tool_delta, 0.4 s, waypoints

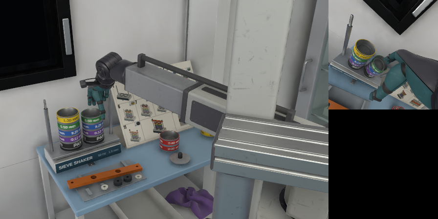R -231 587 1165, -1 100 1, -49 -1 87, 93, tips 15 -10 122, 24 104 119, 6 105 123, -8 29 74, -18 31 66. Base. Camera 814, 1 45 89, 100 -2 0

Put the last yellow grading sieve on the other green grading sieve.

R363461548501500510500t500500500i500500500m500500500r500502503l500501503 B500500500
